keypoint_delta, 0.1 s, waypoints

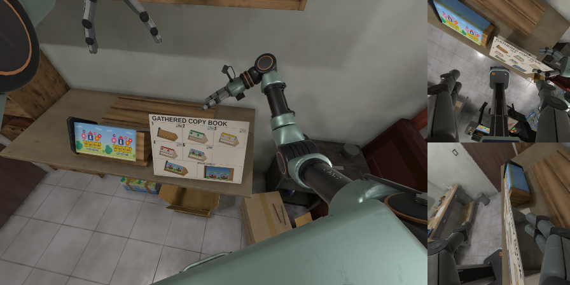R -22 429 510, -85 50 -18, 11 49 86, 94, tips 0 -56 146, 12 55 147, -12 55 147. L -213 183 451, 0 100 0, 95 0 31, 126, tips 0 75 145, 12 -74 147, -12 -74 147. Base. Camera 771, 0 79 61, 100 0 0

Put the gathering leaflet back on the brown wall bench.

R506488484497486475502513522t500486500i500516500m500516500 L500500499500500501500501501 B500500500
